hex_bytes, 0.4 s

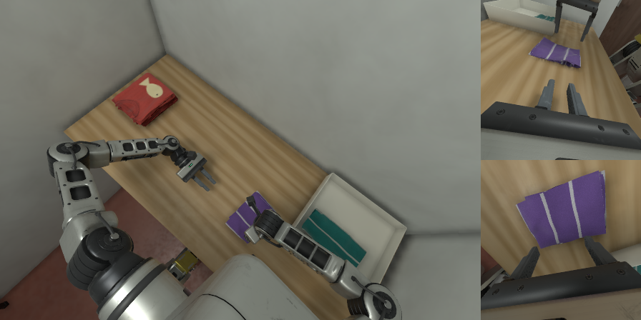R 123 804 38, 0 100 0, 76 0 65, 88. L -56 816 196, 70 42 -58, -64 0 -77, 25. Base. Camera 1653, 7 94 35, 100 -8 0

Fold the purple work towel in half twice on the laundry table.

89073583B7E47FC7B64D1800800800800800800C51800800800
